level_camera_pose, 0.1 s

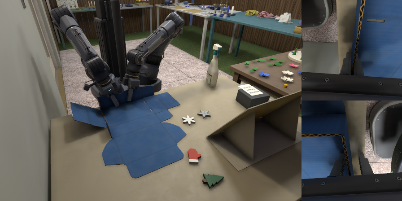R -197 539 798, 28 96 4, -42 8 90, 30. L -129 536 828, -22 96 -20, 42 -10 -90, 2. Base. Camera 1186, -1 55 83, 100 2 0
R451635450528596504458508590030 L468634457478596480542490410002 B500500500

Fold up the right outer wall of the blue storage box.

R451635449528596504458508590000 L468634457478596481542491410023
